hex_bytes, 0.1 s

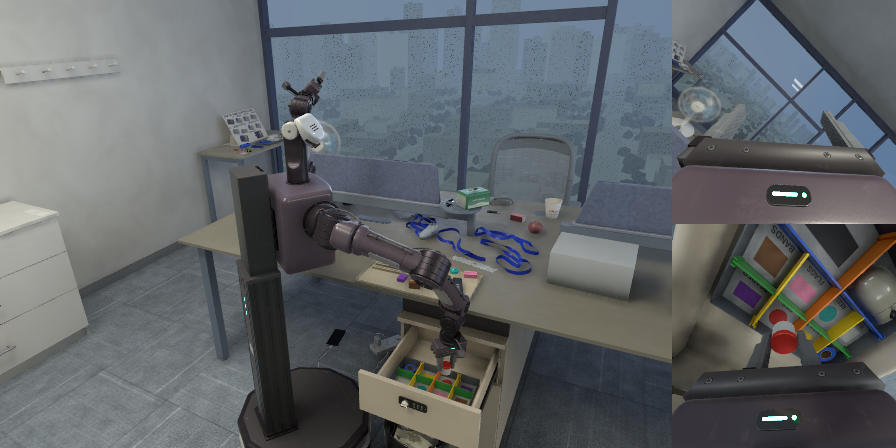R 330 1091 1313, -4 99 14, -97 0 -26, 36. L -99 180 1940, 21 -30 93, 67 -65 -36, 110. Base. Camera 1179, -2 38 93, 100 5 0

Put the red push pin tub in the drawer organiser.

8057FA848800800800B1D8047FD7FE800800800000800800800
